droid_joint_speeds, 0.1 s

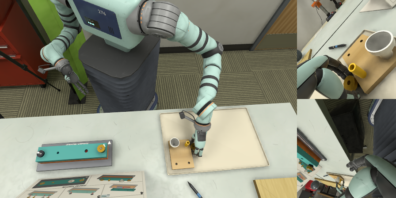R joints -9 18 -21 134 -138 75 -52, 307 -18 133, 43 87 24, -21 36 -91, 81, tips 13 -10 103, 18 89 104, 3 90 105. L joints -32 38 27 118 51 -65 46, 261 538 18, 0 -1 -100, -85 -53 0, 37, tips 13 -15 105, 18 -64 105, 3 -65 105. Torso joints 219. Base. Camera 550 440 792, -45 -21 -87, -47 88 3

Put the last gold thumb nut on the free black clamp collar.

[0.00, 0.00, 0.00, 0.00, 0.00, 0.00, 0.00, 0.00, 0.000, 0.000, 0.000, 0.000, 0.000, 0.000, 0.000, 0.000, 0.000, 0.00, 0.00, 0.00, 0.00, 0.00, 0.00, 0.00, 0.64, 0.000, -0.012, 0.000, 0.000, 0.020, 0.000, 0.000, 0.017, 0.000, 0.000, 0.000, 0.000, 0.00]
